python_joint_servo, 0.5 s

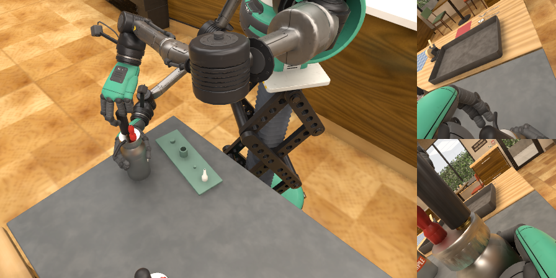R joints 26 -2 -42 57 104 -32 -15, 459 200 91, -28 92 -26, 95 30 1, 48, tips 16 14 123, 21 76 125, 5 77 125, -12 82 121, -26 87 108. L joints 99 39 -106 109 63 -100 128, 474 167 246, 2 -2 -100, -53 -85 1, 38, tips 15 -20 124, 24 -74 125, 6 -74 125, -10 -40 66, -21 -39 59. Torso joints 360. Base. Camera 355 781 794, -12 -66 -74, -98 18 1
right.servo_j([0.457, -0.030, -0.733, 0.993, 1.808, -0.562, -0.264])
right.gripper.move(0.048)
right.move_thumb(0.016, 0.014, 0.123)
right.move_index(0.021, 0.076, 0.125)
right.move_middle(0.005, 0.077, 0.125)
right.move_ring(-0.012, 0.082, 0.121)
right.move_little(-0.026, 0.087, 0.108)
left.servo_j([1.734, 0.674, -1.843, 1.906, 1.094, -1.740, 2.240])
left.gripper.move(0.038)
left.move_thumb(0.015, -0.020, 0.124)
left.move_index(0.024, -0.074, 0.125)
left.move_middle(0.006, -0.074, 0.125)
left.move_ring(-0.010, -0.040, 0.066)
left.move_little(-0.021, -0.039, 0.059)
torso.move(0.360)
base.move(0.000, 0.000, 0.000)

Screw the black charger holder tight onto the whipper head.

right.servo_j([0.460, -0.037, -0.732, 0.973, 1.810, -0.566, -0.272])
right.gripper.move(0.034)
right.move_thumb(0.018, 0.054, 0.113)
right.move_index(0.020, 0.054, 0.120)
right.move_middle(0.005, 0.064, 0.121)
right.move_ring(-0.012, 0.075, 0.120)
right.move_little(-0.026, 0.086, 0.109)
left.servo_j([1.802, 0.450, -1.968, 1.579, 1.507, -1.852, 2.737])
left.move_thumb(0.015, -0.019, 0.124)
left.move_middle(0.006, -0.073, 0.125)
left.move_ring(-0.010, -0.040, 0.065)
left.move_little(-0.021, -0.039, 0.060)
torso.move(0.363)
